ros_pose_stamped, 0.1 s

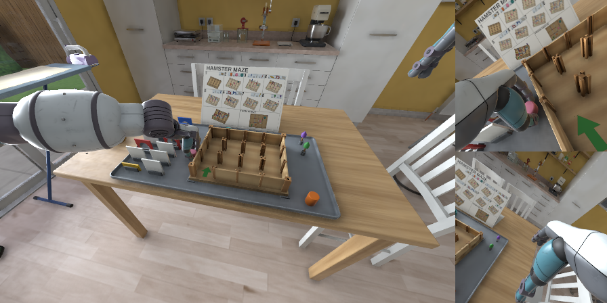R 693 -350 367, 0 0 -100, 100 0 0, 119, tips 21 -14 152, 30 130 154, 6 130 155. L 711 263 27, -1 -1 -100, -100 0 1, 29, tips 22 -34 153, 30 -83 154, 5 -85 154. Base. Head 12 42. Camera 262 17 476, 73 15 -67, 21 -98 0
right_pose: {position: {x: 0.6929, y: -0.3505, z: 0.3674}, orientation: {x: 0.707, y: 0.707, z: 0.000, w: 0.000}}
right_gripper: {position: 0.1190}
right_thumb: {thumb_x: 0.0213, thumb_y: -0.0136, thumb_z: 0.1519}
right_index: {index_x: 0.0299, index_y: 0.1296, index_z: 0.1536}
right_middle: {middle_x: 0.0057, middle_y: 0.1303, middle_z: 0.1545}
left_pose: {position: {x: 0.7110, y: 0.2631, z: 0.0272}, orientation: {x: 0.708, y: -0.707, z: 0.000, w: 0.004}}
left_gripper: {position: 0.0294}
left_thumb: {thumb_x: 0.0216, thumb_y: -0.0343, thumb_z: 0.1525}
left_index: {index_x: 0.0297, index_y: -0.0834, index_z: 0.1544}
left_middle: {middle_x: 0.0055, middle_y: -0.0847, middle_z: 0.1539}
base: {forward: 0.0000, left: 0.0000, turn_left: 0.000}
head: {pan: 0.209, tilt: 0.734}

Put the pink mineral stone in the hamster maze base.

right_pose: {position: {x: 0.6930, y: -0.3503, z: 0.3673}, orientation: {x: 0.707, y: 0.707, z: 0.000, w: 0.000}}
left_pose: {position: {x: 0.7110, y: 0.2631, z: 0.0452}, orientation: {x: 0.708, y: -0.707, z: 0.000, w: 0.004}}
left_gripper: {position: 0.0143}
left_thumb: {thumb_x: 0.0225, thumb_y: -0.0432, thumb_z: 0.1506}
left_index: {index_x: 0.0297, index_y: -0.0754, index_z: 0.1524}
left_middle: {middle_x: 0.0056, middle_y: -0.0824, middle_z: 0.1530}
base: {forward: 0.0001, left: 0.0001, turn_left: 0.000}
